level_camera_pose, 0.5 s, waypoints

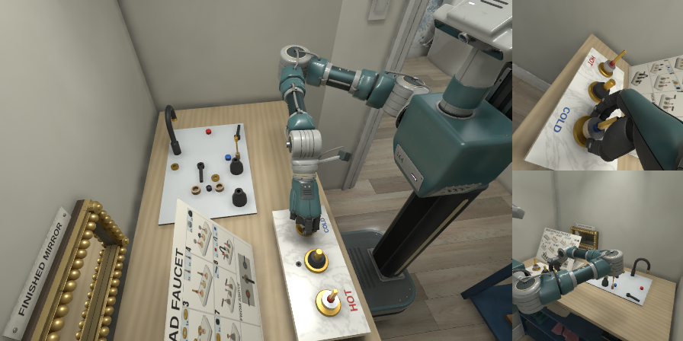R 127 634 386, -1 100 1, 3 1 -100, 30, tips 13 23 124, 24 68 125, 6 69 125, -10 43 56, -22 42 51. Base. Camera 717, -2 74 68, 100 2 0
R532659346499600501503501400030t500500500i500500500m500500500r500500500l500500500 B500500500

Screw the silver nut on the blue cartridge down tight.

R532659346499600500427499431015t504512498i499494499m500495498l501499501
